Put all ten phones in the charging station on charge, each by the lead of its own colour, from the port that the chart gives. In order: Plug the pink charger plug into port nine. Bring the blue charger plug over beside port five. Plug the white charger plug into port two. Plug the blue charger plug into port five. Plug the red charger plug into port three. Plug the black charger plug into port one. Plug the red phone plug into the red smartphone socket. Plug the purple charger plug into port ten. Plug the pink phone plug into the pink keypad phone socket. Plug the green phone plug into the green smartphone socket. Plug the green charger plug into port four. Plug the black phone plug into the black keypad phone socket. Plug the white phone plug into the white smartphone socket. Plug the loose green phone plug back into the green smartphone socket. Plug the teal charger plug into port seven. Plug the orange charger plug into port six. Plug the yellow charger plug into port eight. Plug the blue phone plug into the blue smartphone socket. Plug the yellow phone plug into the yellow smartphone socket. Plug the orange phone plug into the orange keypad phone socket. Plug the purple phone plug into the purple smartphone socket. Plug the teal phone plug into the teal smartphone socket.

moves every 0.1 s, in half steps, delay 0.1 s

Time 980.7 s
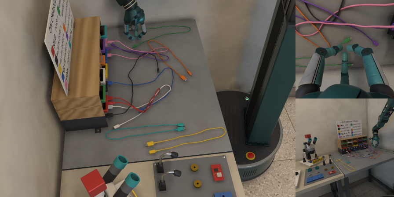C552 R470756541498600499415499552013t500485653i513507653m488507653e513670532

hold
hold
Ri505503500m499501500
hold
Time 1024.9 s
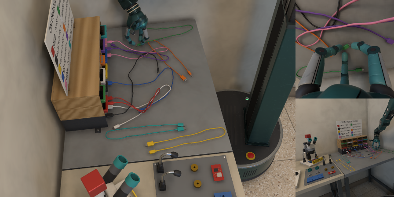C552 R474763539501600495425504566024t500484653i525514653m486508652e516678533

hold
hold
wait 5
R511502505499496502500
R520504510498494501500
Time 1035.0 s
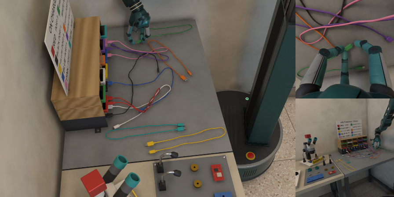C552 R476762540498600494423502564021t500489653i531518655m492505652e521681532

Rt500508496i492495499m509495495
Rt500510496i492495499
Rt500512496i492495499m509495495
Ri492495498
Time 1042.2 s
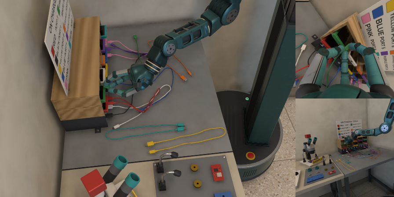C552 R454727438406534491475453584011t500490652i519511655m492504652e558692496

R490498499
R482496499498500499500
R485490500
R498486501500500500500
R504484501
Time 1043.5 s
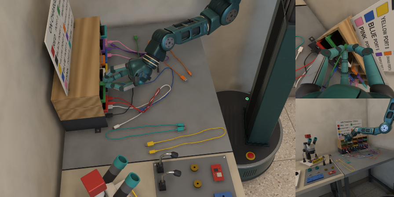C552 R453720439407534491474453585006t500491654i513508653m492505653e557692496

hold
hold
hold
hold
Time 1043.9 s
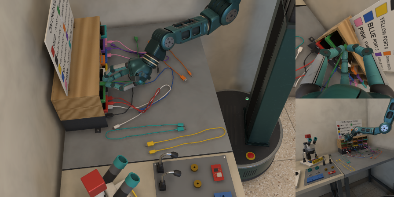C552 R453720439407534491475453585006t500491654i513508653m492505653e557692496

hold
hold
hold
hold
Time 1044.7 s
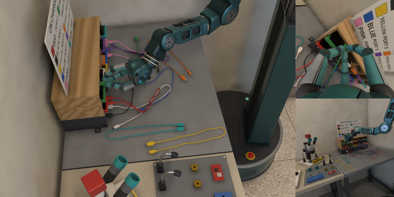C552 R453720439407534491475453585006t500491654i513508653m492505653e557692496

hold
hold
hold
hold
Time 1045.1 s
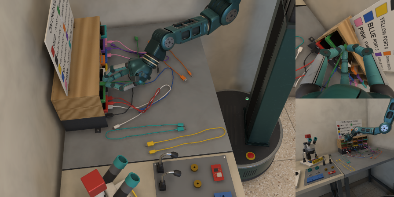C552 R453720439407534491475453585006t500491654i513508653m492505653e557692495

hold
hold
hold
hold
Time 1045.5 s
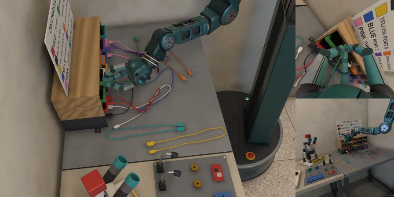C552 R453720439407534491475453585006t500491654i513508653m492505653e557692496

hold
hold
hold
hold
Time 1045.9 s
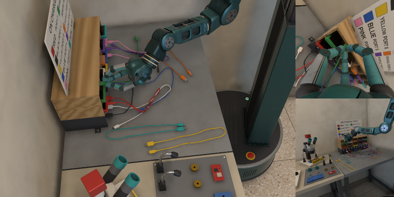C552 R453720439407534491475453585006t500491654i513508653m492505653e557692496

Rt500501499i495497500m504498498
Rt500502497m506496496
Rt500503496m508495495
Rt500506495m509495494
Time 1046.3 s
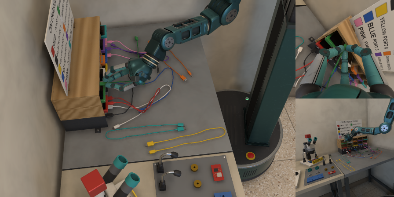C552 R453720439406534491475453585004t500489653i510506653m492505652e557692495

Rt500509495m510494494
Rt500511495
hold
hold
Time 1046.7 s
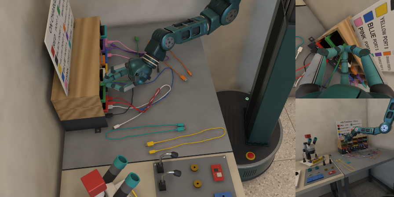C552 R453720439406534491475453585003t500490652i509505653m492504652e557692495

hold
R504502501
R508504500
R506504500
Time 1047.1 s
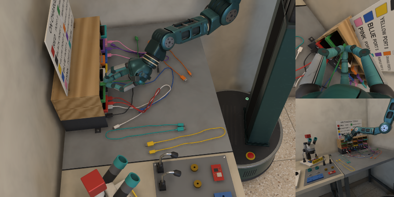C552 R454720439406534491475453585003t500490652i509505653m492504652e558692496

hold
hold
R518504503
R536510504499500502500
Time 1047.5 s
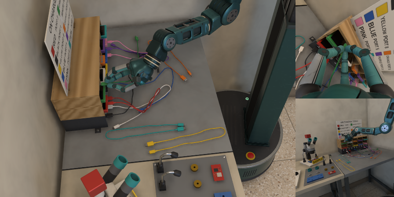C552 R454721439406534491475453585003t500490652i509505653m492504652e559692496

R544524498498500506500
R536534491498500508500
R516540488
R497538487
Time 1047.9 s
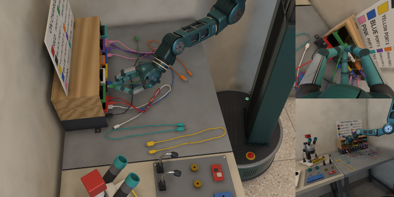C552 R462726438405531491476453585003t500490652i509505653m492504652e564694498

R493522490
R497508497
hold
hold
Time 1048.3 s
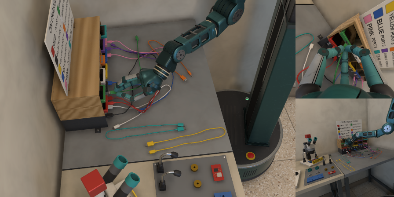C552 R461730436405531491476453585003t500490652i509505653m492504652e563693497

hold
R500500500502500499500
hold
R498500499500500500500
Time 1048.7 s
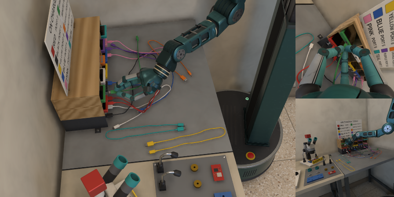C552 R461730436405531491476452585003t500490652i509505653m492504652e563693497

R500500500
hold
hold
hold
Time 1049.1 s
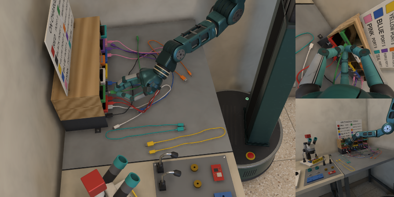C552 R461730436405531491476453585003t500490652i509505653m492504652e563693497

hold
hold
R496502501488500497500
R493502502479500494500
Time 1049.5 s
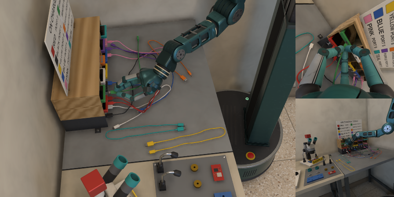C552 R461730436406531490476455586003t500490652i509505653m492504652e562693497

R491502504473502492500
R493502502474502495500
R495502503484500498500
hold
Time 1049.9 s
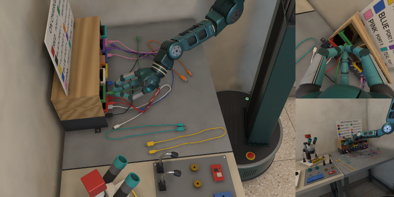C552 R459731437407533486475471592003t500490652i509505653m492504652e562693498

hold
hold
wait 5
R497498497499502496500
R495496496498504491500
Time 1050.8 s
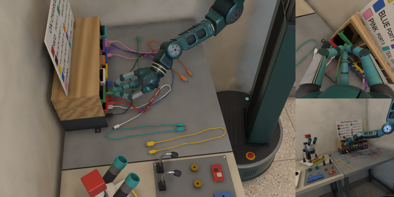C552 R459731437407533485475471592003t500490652i509505653m492504652e562693498

R494496498
R494498500
R496502501501500498500
R498502499
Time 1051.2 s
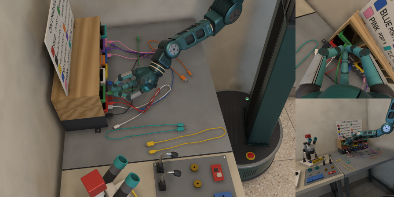C552 R458730436408537486475473593003t500490652i509505653m492504652e560693497

R498502499
R498500501
R498498501
R498496501
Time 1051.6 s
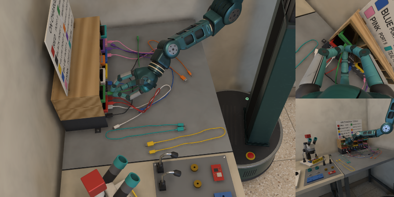C552 R458731436408537486475473593003t500490652i509505653m492504652e560693497

R496496499
hold
R496500499
hold
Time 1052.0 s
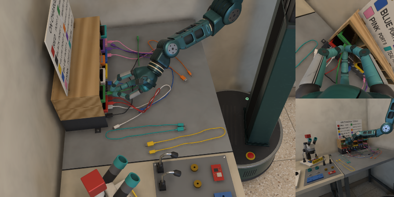C552 R458730436408537486475473593003t500490652i509505653m492504652e560693497

R496500499
hold
hold
hold
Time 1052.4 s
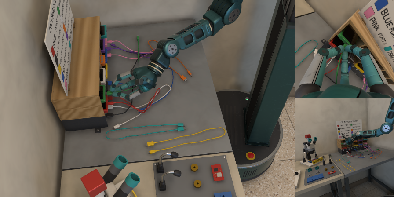C552 R457731436408537486475473593003t500490652i509505653m492504652e560693497

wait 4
R494498500
R492498500
R490498499t500503501m503498499
R488498499t500505501m505497498
R486498498t500507500m507496497
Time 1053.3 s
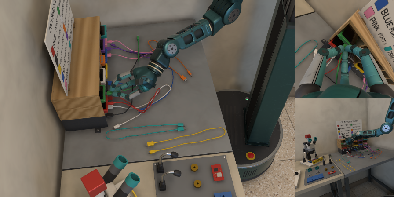C552 R457730436408538486475473593003t500490653i509505653m492505652e559692497

Rt500508498m509495496
R487500501t500509495m510494495
Rt500507495m510494494
hold
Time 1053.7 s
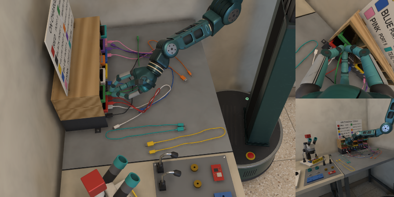C552 R457731436408538486474473593002t500491654i508505653m492505653e559692497

hold
hold
hold
hold
hold
